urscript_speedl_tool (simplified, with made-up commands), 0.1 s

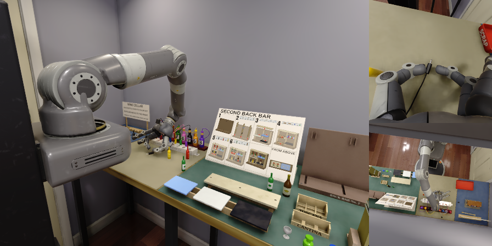R -179 389 938, -51 70 -51, -80 -15 59, 20, tips 0 -22 158, 30 124 157, 0 21 160, -30 125 157. Base. Camera 1275, 0 25 97, 100 -1 0

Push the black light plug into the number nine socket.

speedl(in_tool([-0.028, -0.003, 0.031, 0.00, 0.00, 0.00]), a=5)
rq_move(232)
set_thumb([0.000, 0.011, 0.000])
set_index([0.000, 0.000, 0.000])
set_middle([0.000, -0.022, 0.000])
set_ring([0.000, 0.000, 0.000])
set_base([0.000, 0.000, 0.00])
